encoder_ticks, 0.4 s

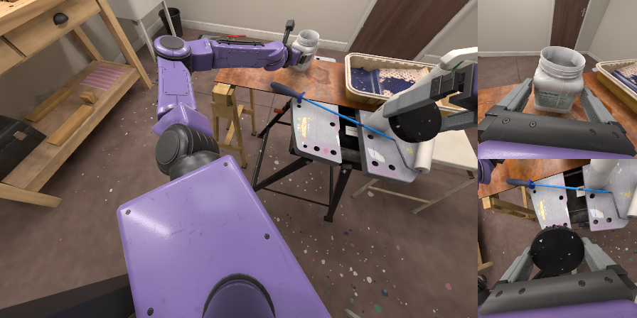R joints 113 14 103 80 -34 -107 -120, 471 77 1010, 8 37 -92, 73 -65 -20, 91. L joints -57 100 -135 92 12 30 74, 657 565 842, 91 28 -31, 30 -95 0, 94. Torso joints 541. Camera 81 56 1237, 22 40 -89, 87 -49 0
3330,2204,3219,2955,1663,826,688,91,1395,3184,515,3093,2189,2390,2894,94,541

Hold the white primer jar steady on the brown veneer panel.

3330,2204,3219,2955,1663,826,688,81,1321,3249,536,3011,2146,2347,3003,94,541
